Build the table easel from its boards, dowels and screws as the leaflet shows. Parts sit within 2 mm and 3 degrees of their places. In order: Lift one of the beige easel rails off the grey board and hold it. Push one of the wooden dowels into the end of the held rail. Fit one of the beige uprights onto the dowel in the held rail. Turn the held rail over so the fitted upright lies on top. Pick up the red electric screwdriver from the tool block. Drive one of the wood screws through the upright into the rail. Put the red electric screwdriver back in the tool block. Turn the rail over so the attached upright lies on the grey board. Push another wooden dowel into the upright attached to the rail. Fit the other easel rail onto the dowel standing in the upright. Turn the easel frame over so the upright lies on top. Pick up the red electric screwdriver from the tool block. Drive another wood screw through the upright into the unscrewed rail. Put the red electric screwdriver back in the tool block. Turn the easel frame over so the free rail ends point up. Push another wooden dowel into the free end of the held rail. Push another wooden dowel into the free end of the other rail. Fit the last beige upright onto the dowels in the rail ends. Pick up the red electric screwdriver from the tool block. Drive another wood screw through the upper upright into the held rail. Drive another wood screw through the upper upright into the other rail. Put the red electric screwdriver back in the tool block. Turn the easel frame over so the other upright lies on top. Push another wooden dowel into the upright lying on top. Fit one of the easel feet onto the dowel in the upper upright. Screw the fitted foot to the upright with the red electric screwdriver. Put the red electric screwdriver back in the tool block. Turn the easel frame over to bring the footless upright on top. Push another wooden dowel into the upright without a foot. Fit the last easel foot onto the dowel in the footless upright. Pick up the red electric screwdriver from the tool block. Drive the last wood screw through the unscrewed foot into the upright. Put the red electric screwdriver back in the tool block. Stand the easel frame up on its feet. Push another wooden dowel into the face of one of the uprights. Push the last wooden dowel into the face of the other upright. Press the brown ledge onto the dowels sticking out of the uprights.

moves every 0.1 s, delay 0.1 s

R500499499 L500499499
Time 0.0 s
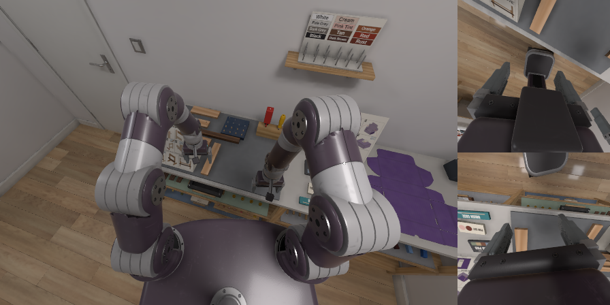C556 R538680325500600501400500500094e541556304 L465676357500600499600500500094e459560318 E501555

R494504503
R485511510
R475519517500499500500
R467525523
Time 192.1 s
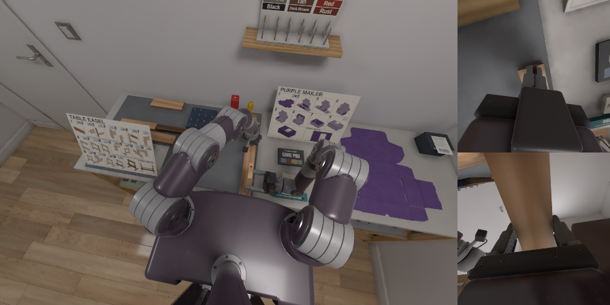C563 R519696319401498517483501401070e581629316 L533722380514597520583500444006e500611333 E510562

L499503498
L499500499500500500511
hold
hold
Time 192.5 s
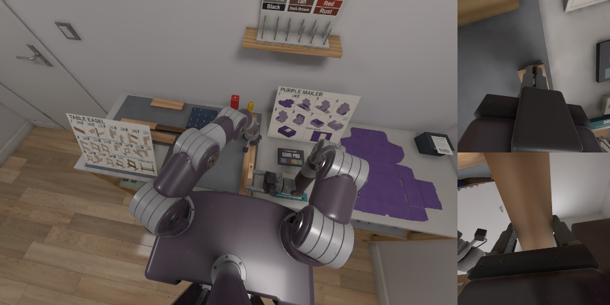C563 R519696319401498517483501401070e581630316 L532722380514597520583500444017e500611333 E510562

L499499499500500500500
L499497498
L501491496
L503487494
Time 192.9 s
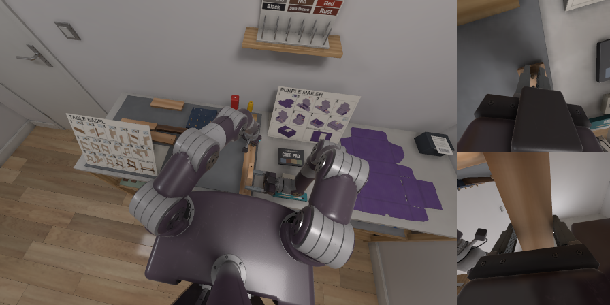C563 R520696318401498517483501401070e581630316 L533721379514597520583500444017e500609332 E510562

L503494492
L503503492
L502507495
L500509497
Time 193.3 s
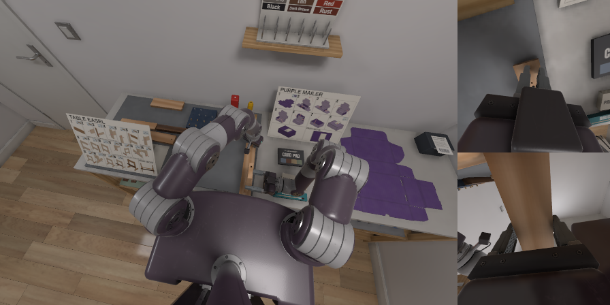C563 R520696319401498517483501401070e581630316 L534720377514597520583500444018e502608331 E510562

L499513497
L499515497
L499513497
hold
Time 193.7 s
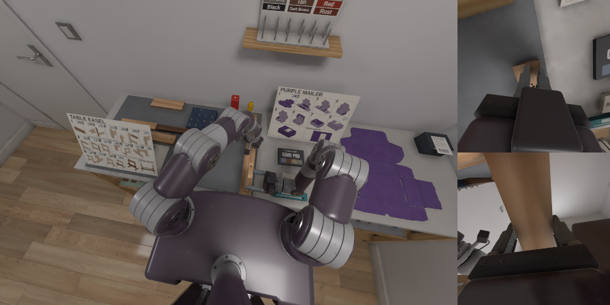C563 R520696319401498517483501401070e581630317 L535722378513597521583501444018e502610332 E510562

hold
L499512497
L499514497
hold
hold
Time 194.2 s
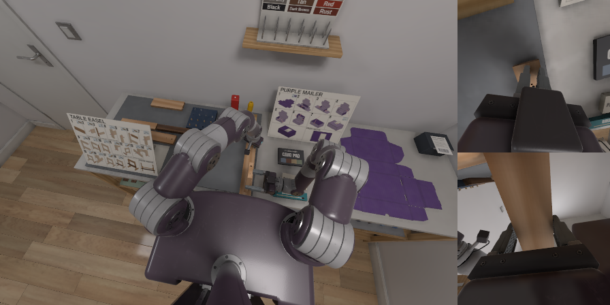C563 R520696320401498517483501401070e581630317 L535722378513597521583501445018e502610332 E510562

hold
R500499501502500500500
hold
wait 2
R500500501500500500524 L500500497
